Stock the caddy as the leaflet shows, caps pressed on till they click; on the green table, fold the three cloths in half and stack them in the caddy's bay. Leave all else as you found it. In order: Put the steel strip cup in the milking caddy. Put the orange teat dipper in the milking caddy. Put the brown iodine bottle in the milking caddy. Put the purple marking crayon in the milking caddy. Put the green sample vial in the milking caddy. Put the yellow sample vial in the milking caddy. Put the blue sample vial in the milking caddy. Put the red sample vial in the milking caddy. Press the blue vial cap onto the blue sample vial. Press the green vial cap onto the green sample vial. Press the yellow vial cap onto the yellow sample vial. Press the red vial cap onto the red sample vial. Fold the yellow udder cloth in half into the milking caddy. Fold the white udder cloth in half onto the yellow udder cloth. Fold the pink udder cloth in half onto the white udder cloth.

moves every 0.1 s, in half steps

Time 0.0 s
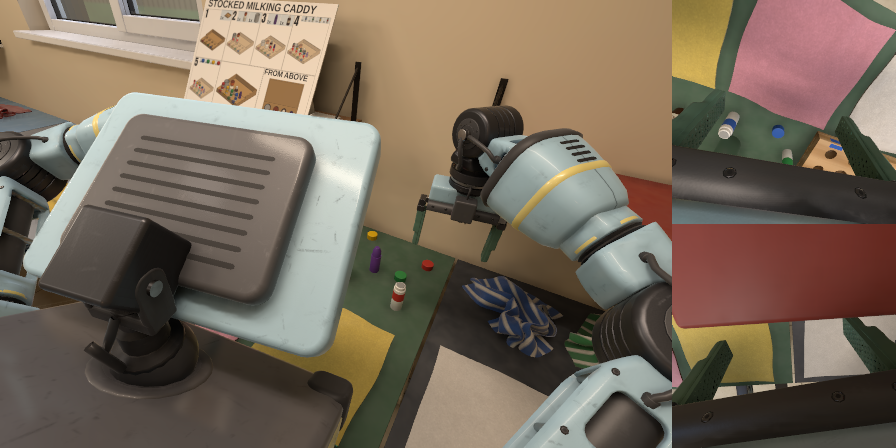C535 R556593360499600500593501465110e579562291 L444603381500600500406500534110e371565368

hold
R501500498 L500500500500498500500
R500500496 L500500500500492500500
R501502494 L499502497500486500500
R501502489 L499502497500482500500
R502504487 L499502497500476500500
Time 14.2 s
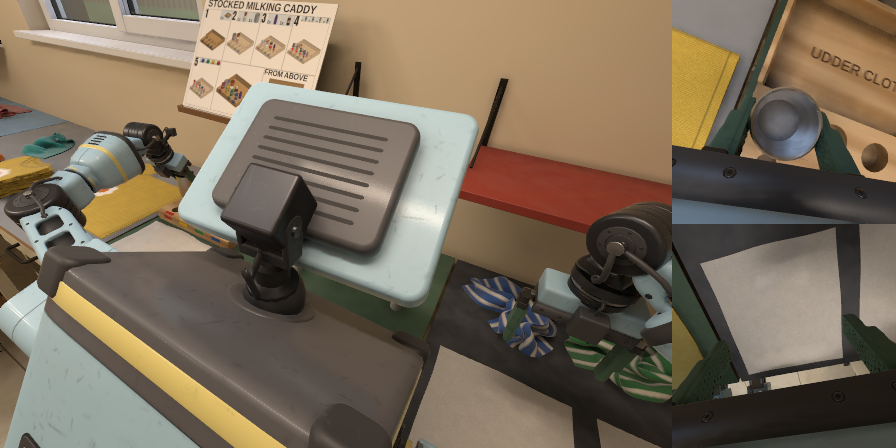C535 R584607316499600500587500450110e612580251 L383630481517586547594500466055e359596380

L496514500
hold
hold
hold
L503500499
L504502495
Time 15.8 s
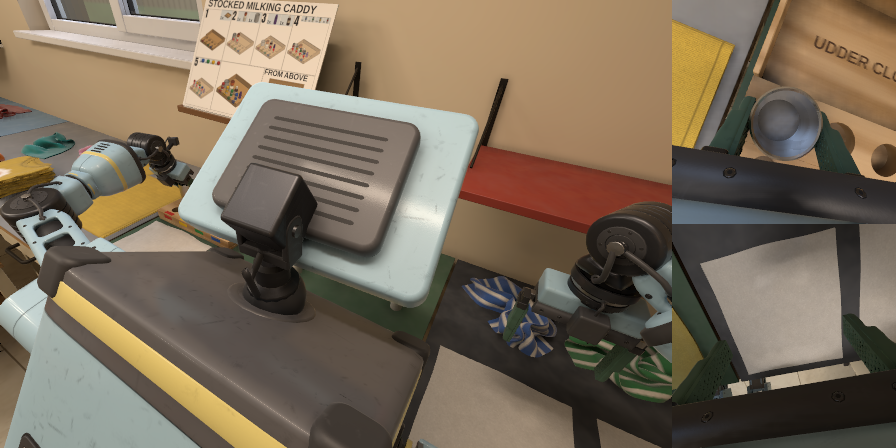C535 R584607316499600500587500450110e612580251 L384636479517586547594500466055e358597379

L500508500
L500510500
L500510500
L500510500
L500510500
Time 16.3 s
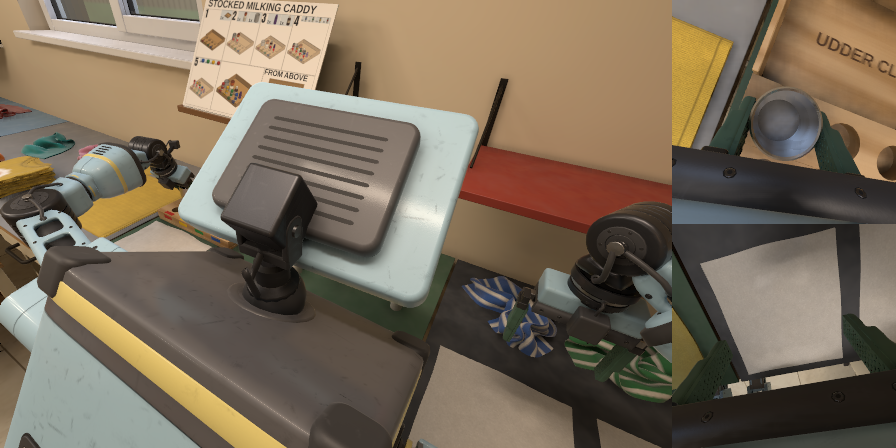C535 R584607316499600500587500450110e612580251 L384639479517586547594500466055e358598379

L500510500
L500510500
L500510500
L501510498
L501510498
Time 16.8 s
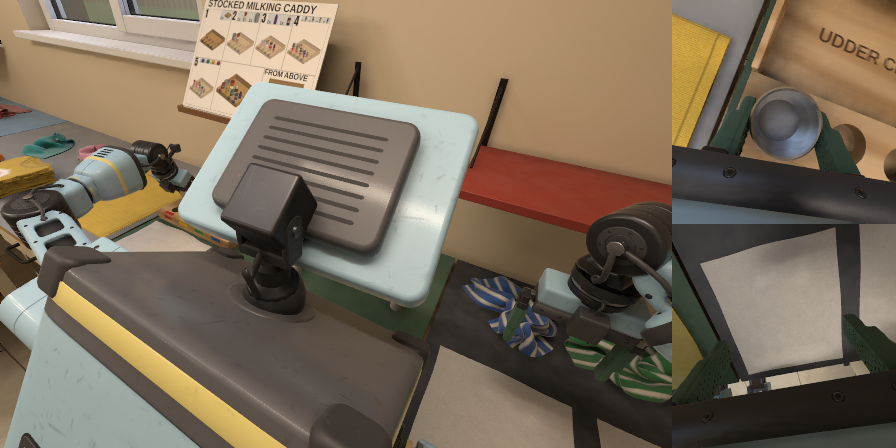C535 R584607316499600500587500450110e612580251 L384641479517586547594500466055e357598378

L500500500
hold
L500500500
hold
hold
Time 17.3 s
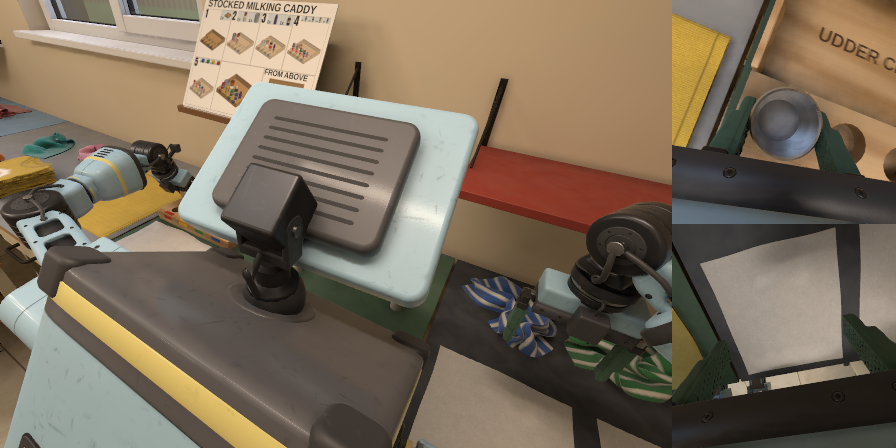C535 R584607316499600500587500450110e612580251 L384641479517586547594500466055e357598378

hold
L500500500500500500515
hold
hold
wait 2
L498500499
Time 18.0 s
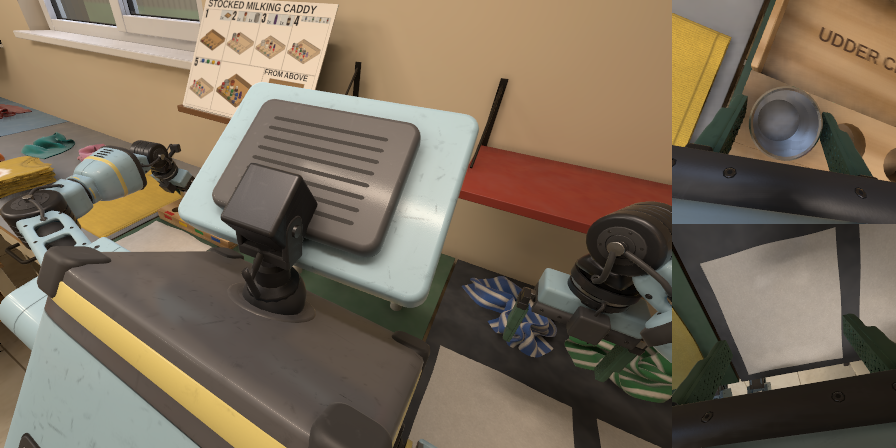C535 R584607316499600500587500450110e612580251 L384641479517586547594500466070e357598378

hold
L500500500
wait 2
L499494497
L498482495
L496466489
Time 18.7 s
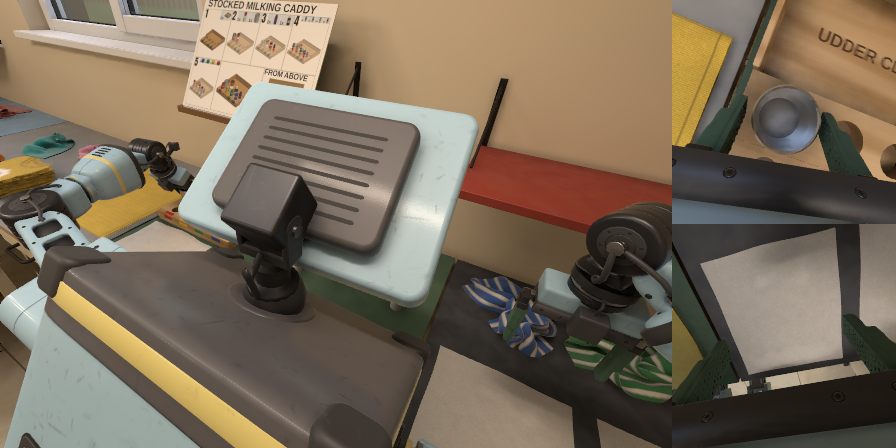C535 R584607316499600500587500450110e612580251 L383639478517586547594500466070e357598378

L496454485
L501448479
L515448474500502500500
L541456470500504500500
L567470465503506499500
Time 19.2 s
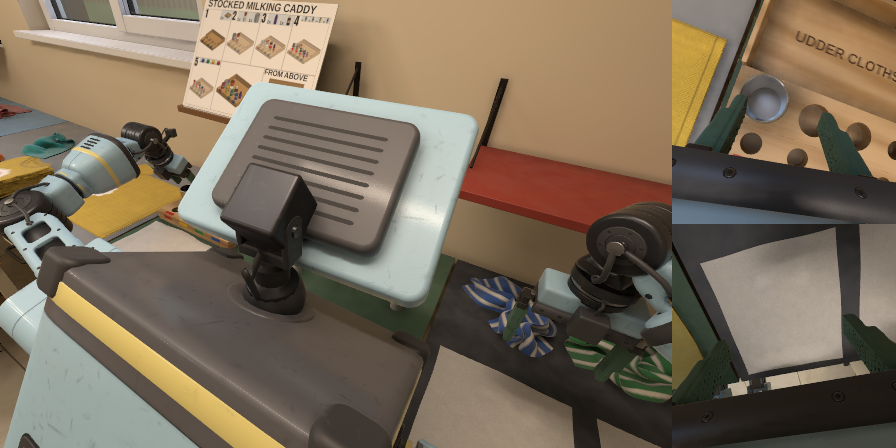C535 R584607316499600500587500450110e612580251 L389626472518586548593500464070e355597375

L586482463503508499500
L591488461501508498500
L595490463503508499500
L594494465504508497500
L596498466504506497500
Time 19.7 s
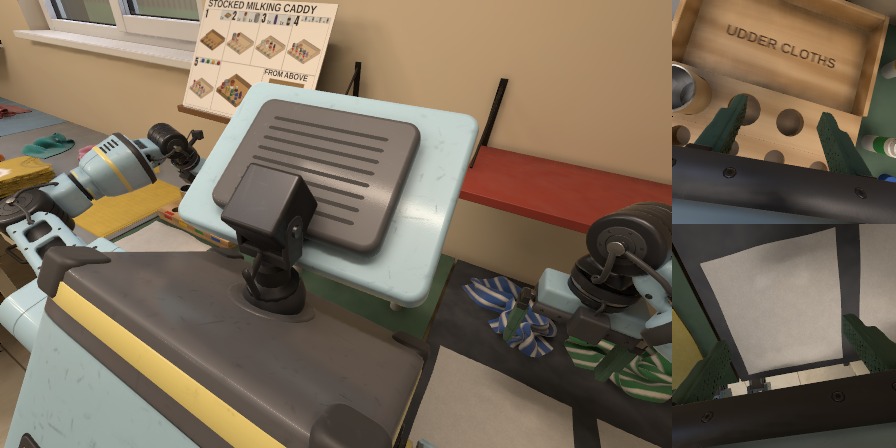C535 R584607316499600500587500450110e612580251 L414623462523584549591500458070e355597376

L596502466504504497503
L597506468504504497500
Re500502500 L595506468504504495500e523490526
L595504468506504496500
L595502468506504496500
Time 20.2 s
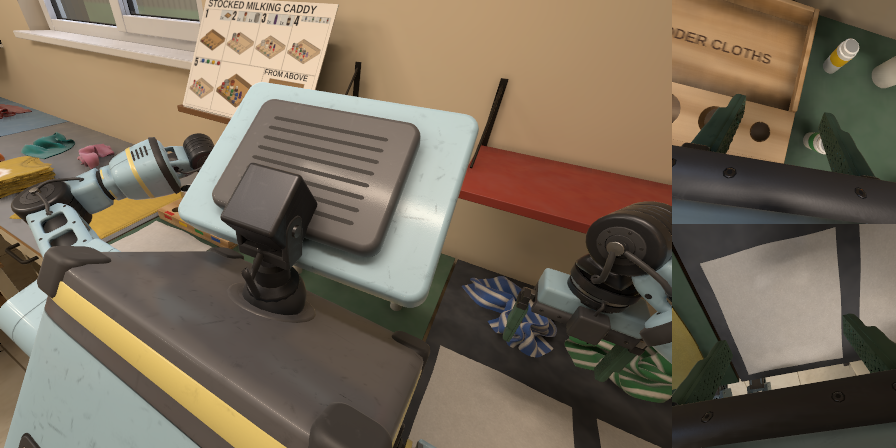C535 R584607316499600500587500450110e612580251 L437624454526581552589500455073e361595383

L596506466504506497500
L597504468505506498500
L597506468505504498500
L596506466504504495500e555490544
L593508476504504495500e562488543
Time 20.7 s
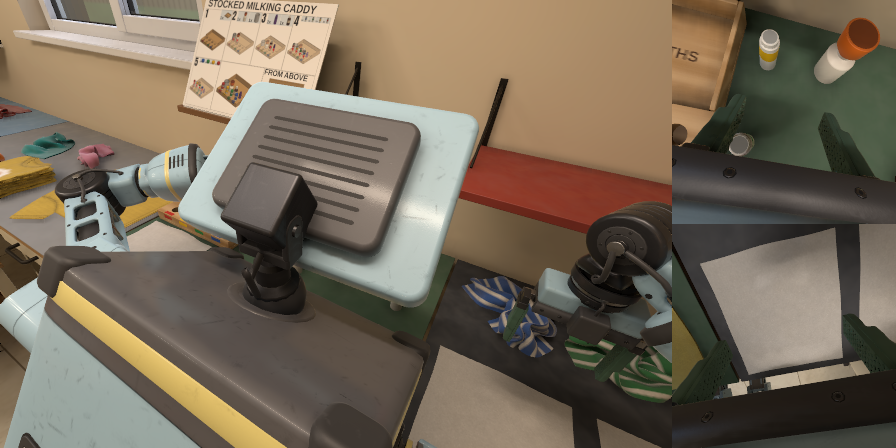C535 R585606316499600500587500450110e612580251 L466626444531578555587500451073e374593394

L589514489504502497503e564490542
L580522509503502499500
L569530528
L555534537
L545530537
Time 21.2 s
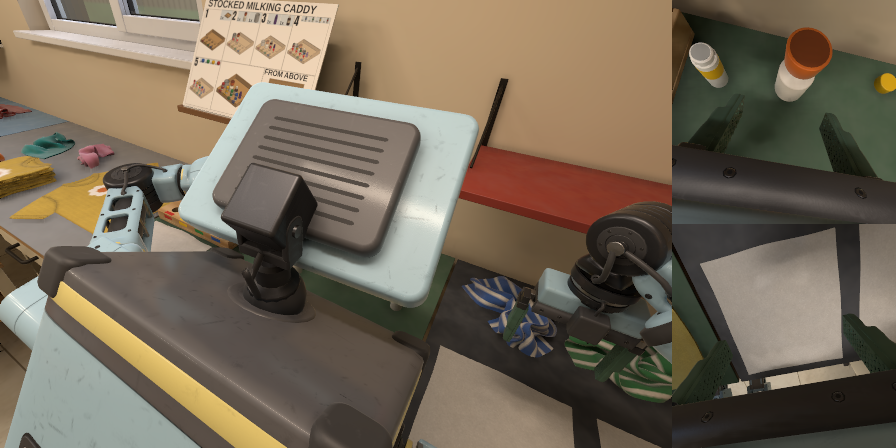C535 R584607316499600500587500450110e612580251 L485633449531577555587500450076e391593403

L533524529
L526516521
L515510511
L505504504
hold
hold
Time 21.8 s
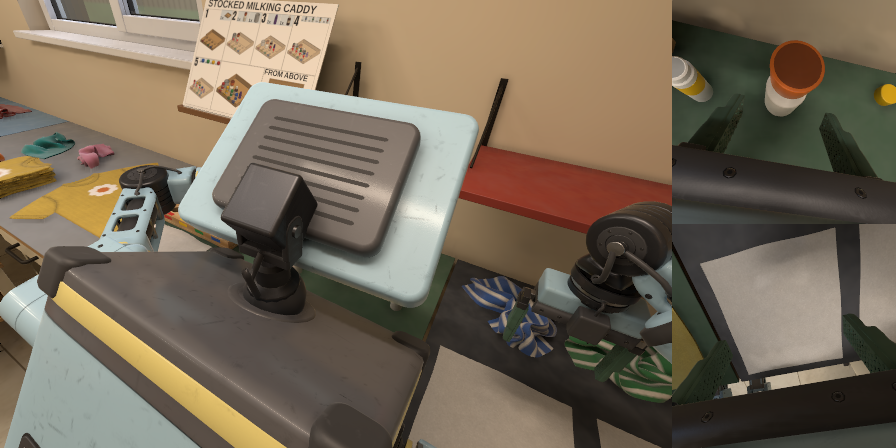C535 R584607316499600500587500450110e612580251 L489636453532577555587500450076e397595406

L504506506500500500497
L507512512500500500494
L510520520
L515526525e515506505
L516530527e523504507
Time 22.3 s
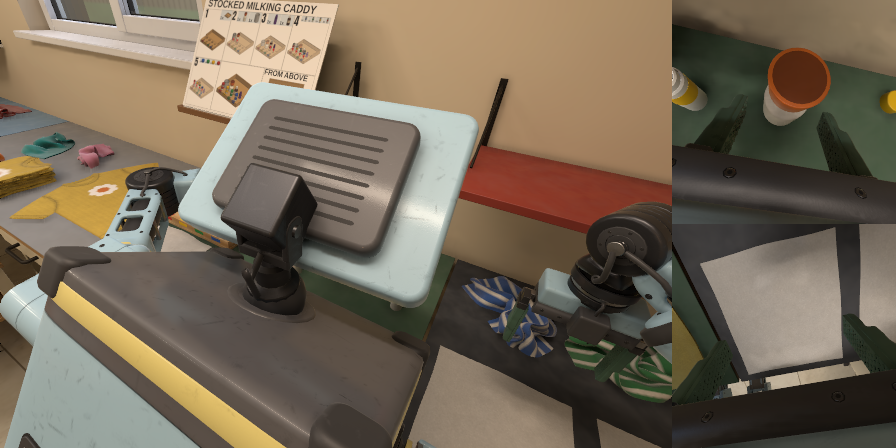C535 R584607316499600500587500450110e612580251 L491639456532577555587500450070e400596407

L517528526501500498496
L512524521
L507516514500500500500
L506506507
L501502503
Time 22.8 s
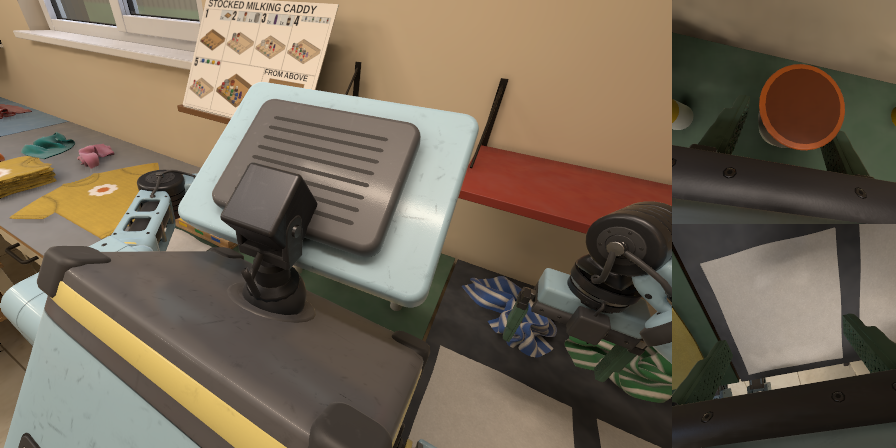C535 R584607316499600500587500450110e612580251 L495646462532577555587500450066e404598408

hold
hold
L500500500500500500460
L500500500500500500460
L500500500500500500460
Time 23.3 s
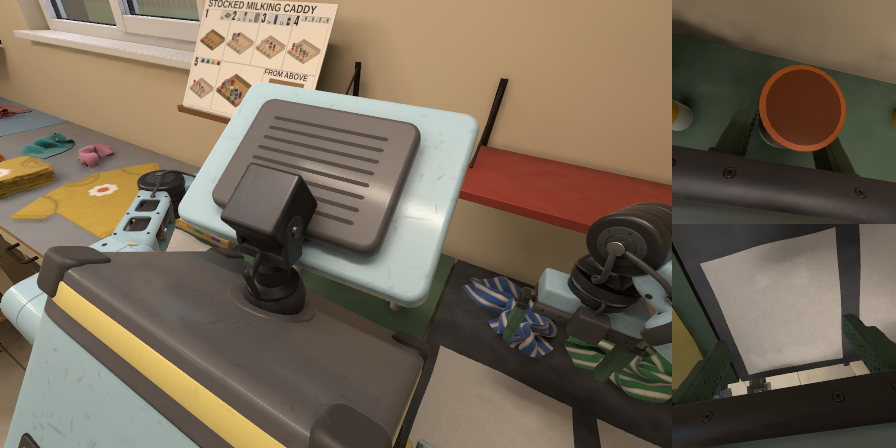C535 R584607316499600500587500450110e612580251 L495646462532577555587500450045e404598408

L500500500500500500460
L500500500500500500490
L500500500500500500490
L500500500500500500490
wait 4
L499488497
L496474494
L492462489
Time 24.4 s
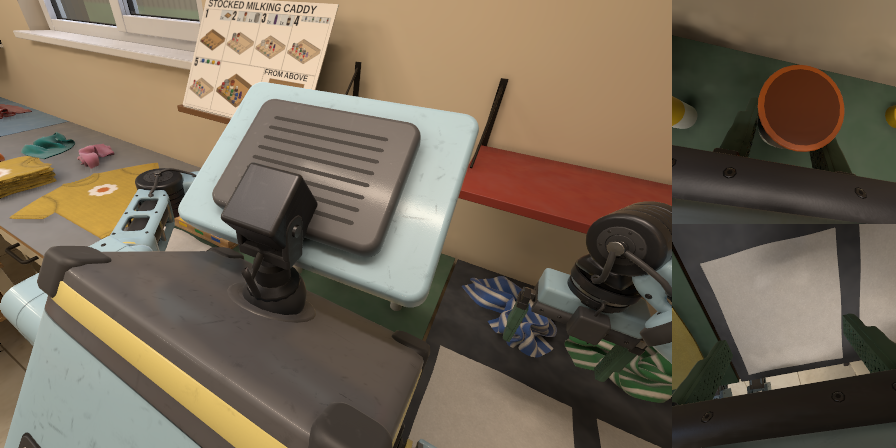C535 R585607316499600500587500450110e612580251 L494642461532577555587500450044e404597408

L485456484
L472448471
L460444459
L451440450
L445440448e442474477
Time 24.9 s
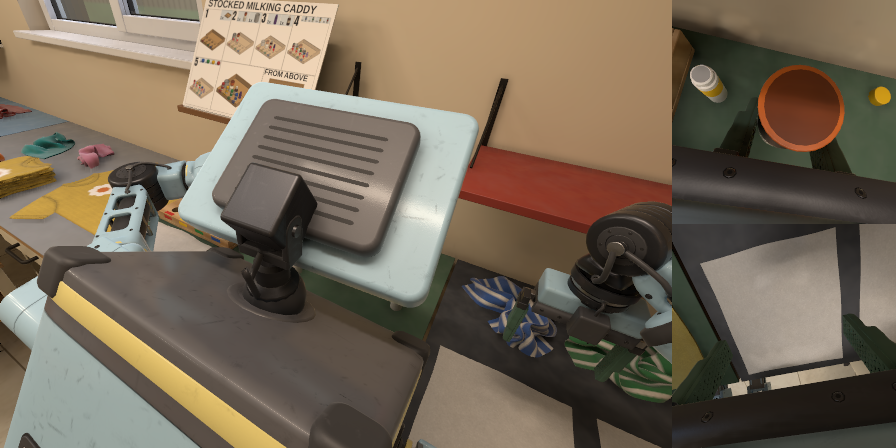C535 R584607316499600500587501450110e612580251 L486629453532577556587500450044e394593404

L434450458500498500500e439476469
L424466473499496502500
L411484491499494502500
L401496504500492500500
L396502508500492500500
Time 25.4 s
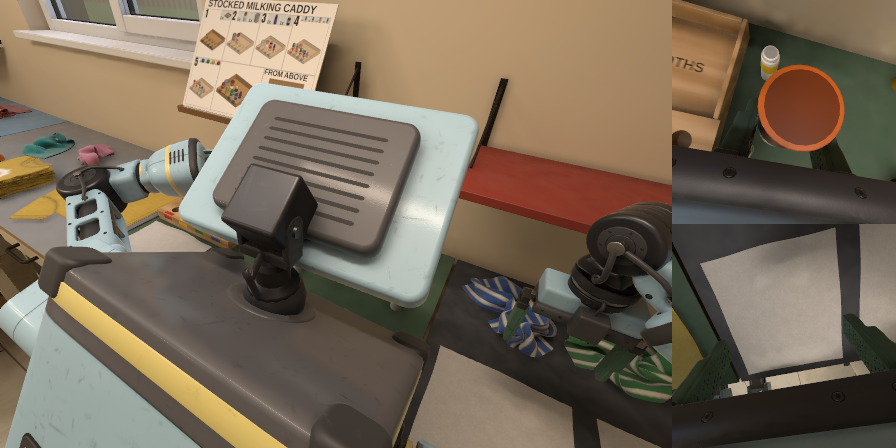C535 R584607316499600500587501450110e612580251 L461621447529577557589500455044e375591394

L396500508500492500500
L398500509500492500500
L399500512500494500500
L405502524500496500500
L408508536
